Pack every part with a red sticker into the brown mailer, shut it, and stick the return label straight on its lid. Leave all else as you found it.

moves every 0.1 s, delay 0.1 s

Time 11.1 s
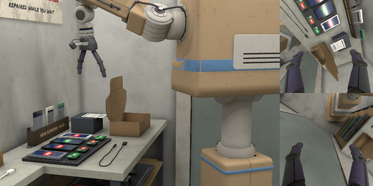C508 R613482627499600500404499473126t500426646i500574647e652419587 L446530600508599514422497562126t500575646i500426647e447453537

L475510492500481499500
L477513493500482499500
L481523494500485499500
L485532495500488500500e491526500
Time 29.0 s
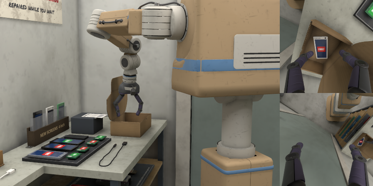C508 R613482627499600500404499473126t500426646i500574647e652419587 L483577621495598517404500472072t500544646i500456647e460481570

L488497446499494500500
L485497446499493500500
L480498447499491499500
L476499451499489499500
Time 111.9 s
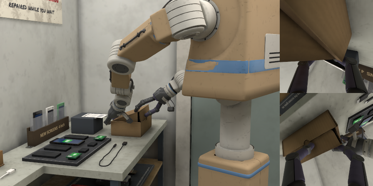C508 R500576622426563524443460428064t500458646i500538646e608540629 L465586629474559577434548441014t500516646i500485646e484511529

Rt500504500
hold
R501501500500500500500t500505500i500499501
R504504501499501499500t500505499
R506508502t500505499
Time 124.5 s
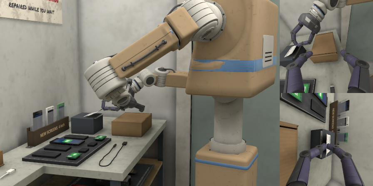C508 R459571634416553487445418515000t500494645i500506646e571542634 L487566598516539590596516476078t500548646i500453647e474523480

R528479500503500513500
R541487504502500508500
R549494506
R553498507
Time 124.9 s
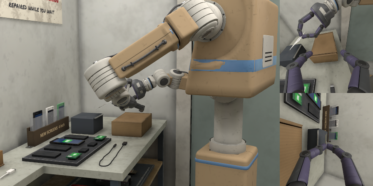C508 R472563634409540489459410511000t500494645i500506646e587550633 L487566598516539590596516476078t500548646i500453647e474523480

R552500507
R547500506500499501500
R536500504
R526499503
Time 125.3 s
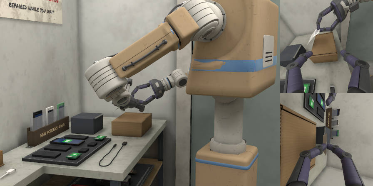C508 R493563637409539489459409510000t500494645i500506646e607552635 L487566598516539590596516476078t500548646i500453647e474523480

R513499502
R505500500
hold
hold
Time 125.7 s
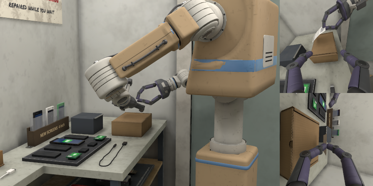C508 R497563637409539488459409510000t500494645i500506646e614551636 L487566598516539590596516476078t500548646i500453647e474523480

hold
hold
R501499500
hold
R500499500
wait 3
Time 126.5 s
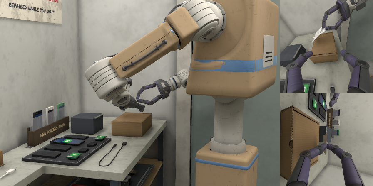C508 R497564638409539488459409510000t500494645i500506646e614551636 L487566598516539590596516476078t500548646i500453647e474523480

R504508497
R506518495499501499500
R505520495
R502517497499500498500 L501499501
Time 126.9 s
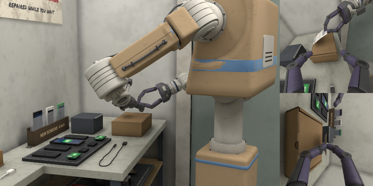C508 R499569636409540488459410511000t500494645i500506646e616551634 L487566598516539590596516476078t500548646i500453647e474523480

R501512498499500494500 L504503509
R500507499498500489500 L508507520
R499506500496499485500 L512512531e507508533
R498508500495499483500 L515514538500500500500e510509541
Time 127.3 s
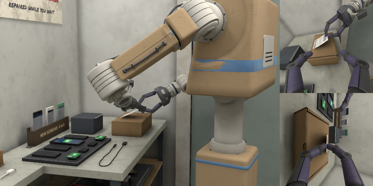C508 R499574636414550487449415514000t500494645i500506646e614551635 L489568604517539590596516476078t500548646i500453647e475525485

R499508500495500482500 L517515540
R500507500496500483500 L515515537
R500505499497499487500 L511515528500500501500
R500503499498499490500 L507516518
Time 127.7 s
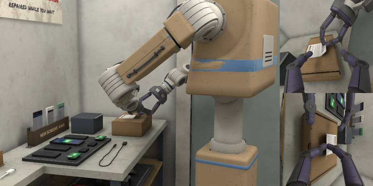C508 R498578636427566484432429519000t500494645i500506646e602547643 L494574619517539590596516475078t500548646i500453647e481529502

L504517512500500500500
L501515508
R500499498 L500512504
L500508500
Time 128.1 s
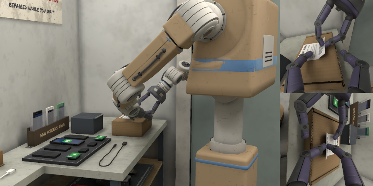C508 R498579637433572482426436520000t500494645i500506646e597545646 L496582626517539590596516475078t500548646i500453647e487532510

L500503498
hold
L500501498
hold
Rt500496501i500506500
Rt500493501i500506499
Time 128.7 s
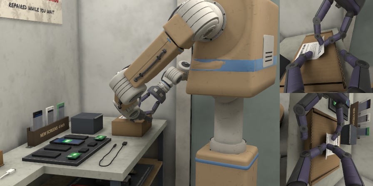C508 R498579637433572482426436520000t500494645i500506646e596545646 L496584627517539591595516475078t500548646i500453646e488533512

Ri500514504
Rt500493501i500515504
Rt500497501i500515504
Rt500501501i500516503
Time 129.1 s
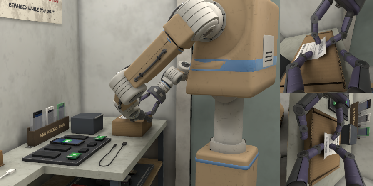C508 R498580637433572482426436520014t500487646i500518648e596545646 L496584627517539591595517475078t500548646i500453646e488533512

Rt500505500i500516502
Rt500506499i500516501
Rt500507498i500516500 Li500500501
Rt500507498i500516499
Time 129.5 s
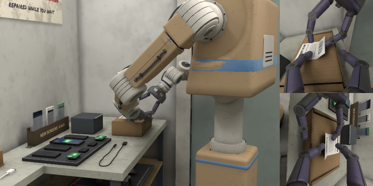C508 R498579636433572482426436519029t500491646i500536651e596545646 L496584627517539591595517475078t500548646i500453646e488533512

Rt500504498i500516498
Rt500500499i500515498
Rt500495500i500514497
Rt500494501i500510497 Li500499500
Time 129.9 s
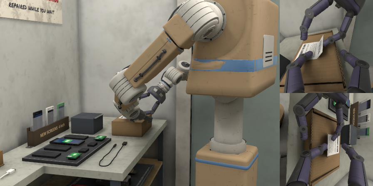C508 R498580636433572482426436520040t500496645i500553650e596545646 L496584627517539591595517475078t500548646i500453647e488533512

R502498499t500492502i500506498
R504498498t500493502
R505499497t500495502
R506498497t500501501
